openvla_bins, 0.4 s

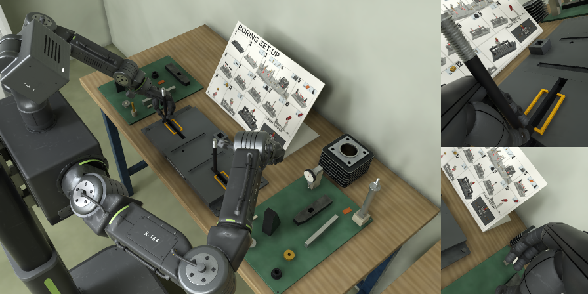R 109 47 1147, 0 65 76, 54 -64 55, 26, tips 13 20 105, 20 59 105, 5 59 105, -9 33 55, -18 33 50. L -191 -111 1564, 14 83 54, -98 17 -2, 3, tips 13 -31 104, 20 -45 105, 5 -48 105, -8 -35 47, -18 -35 42. Base. Camera 1162, 0 -65 -76

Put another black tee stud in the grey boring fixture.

128 128 128 128 128 128 85 128 128 128 128 128 128 128 128 128 128 128 128 128 128 128 133 132 124 128 128 128 0 128 128 128 128 128 128 128 128 128 128 128 128 128 128 128 128 128 128
